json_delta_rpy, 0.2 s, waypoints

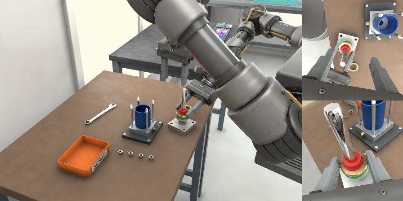R 447 16 75, 23 84 -50, 97 -26 0, 47. L 462 68 223, 0 0 -100, 100 0 0, 64. Base. Camera -3 776 658, 53 -67 -53, -78 -62 0

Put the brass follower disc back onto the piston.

{"right": {"position": {"x": 0.1, "y": 0.0, "z": -0.1}, "grip": 0.57}, "left": {"position": {"x": 0.1, "y": 0.1, "z": 0.0}}, "base": {"forward": -0.1, "left": 0.0, "turn_left": 0.0}}
